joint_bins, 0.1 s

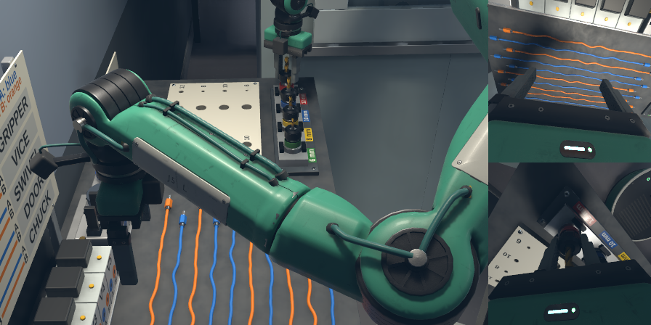R joints 7 76 -46 105 63 -58 154, 379 -502 941, 0 0 -100, -83 56 -1, 36. L joints 49 41 -49 92 61 -101 37, 619 295 1118, 0 0 -100, 0 -100 0, 110. Torso joints 902. Base. Camera 456 890 1676, 2 -81 -59, -100 -1 -2

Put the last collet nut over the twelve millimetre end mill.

128 128 128 128 128 128 128 119 128 128 128 128 128 128 128 255 128 128 128 128
